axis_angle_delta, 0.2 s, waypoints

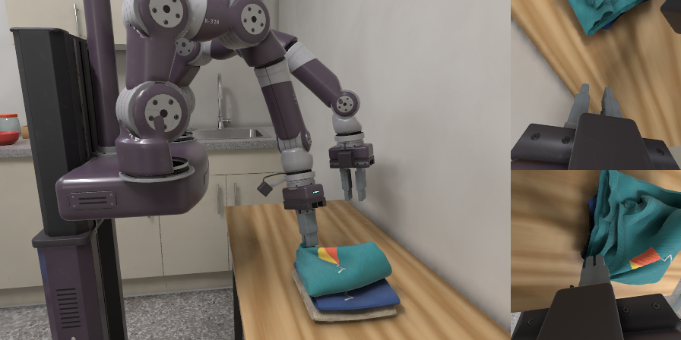R 370 -115 80, 11 -25 -96, 35 -89 28, 3. L 507 -31 152, 13 -6 -99, -75 65 -14, 23. Base. Camera 149 -835 421, 13 96 -23, 99 -14 -1

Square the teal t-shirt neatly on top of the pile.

right position: -0.1 0.0 -0.3; rotation: -0.91 -0.41 0.01 1.5; gripper: 0.3
left position: 0.0 0.0 0.0
base: 0.0 0.0 0.0
